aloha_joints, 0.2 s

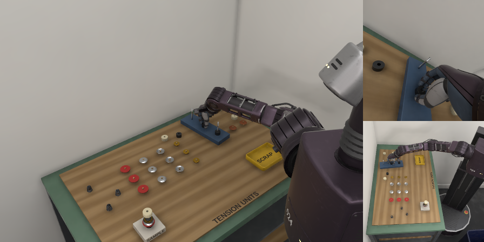R joints -38 49 54 79 33 -63 45, 171 -699 43, 0 0 -100, 16 -99 0, 18, tips 13 25 104, 20 55 105, 5 55 105, -8 36 47, -18 35 43. Torso joints 730. Base. Camera 377 370 837, -9 -81 -58, -99 12 -2
[-0.670, 0.852, 0.946, 1.371, 0.576, -1.091, 0.779, 0.22, 0.013, 0.025, 0.104, 0.020, 0.055, 0.105, 0.005, 0.055, 0.105, -0.008, 0.036, 0.047, -0.018, 0.035, 0.043, 0.730, 0.000, 0.000, 0.000]

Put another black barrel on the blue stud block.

[-0.690, 0.855, 0.976, 1.393, 0.593, -1.111, 0.765, 0.37, 0.013, 0.017, 0.104, 0.020, 0.062, 0.105, 0.005, 0.063, 0.105, -0.008, 0.036, 0.048, -0.018, 0.034, 0.046, 0.730, 0.000, 0.000, 0.000]
